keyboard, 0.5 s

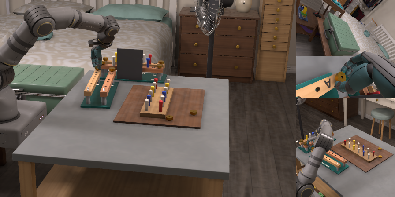R -199 577 1975, 1 100 1, -46 0 89, 28, tips 13 19 104, 18 59 105, 3 60 105. Base. Camera 662, 1 34 94, 100 -2 0

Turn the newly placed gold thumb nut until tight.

> d1 q41 x1
